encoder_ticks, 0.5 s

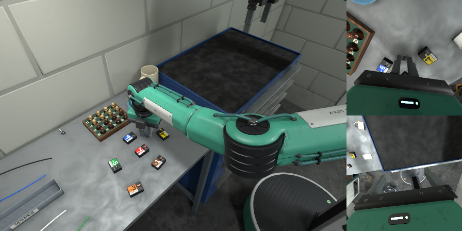R joints 101 1 -76 75 -83 106 -103, 568 108 1242, 0 0 -100, 0 -100 0, 110. L joints 79 55 -95 62 90 -75 -55, 675 548 916, 1 1 -100, -88 -47 -1, 19. Torso joints 708. Camera 260 849 1545, 47 -51 -72, -72 -70 3
3195,2056,1182,2904,1105,3255,874,110,2952,2676,971,2754,3074,1200,1424,19,708

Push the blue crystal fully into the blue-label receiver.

3193,2056,1181,2905,1103,3254,874,110,3004,2563,861,2711,2935,1052,1527,16,710
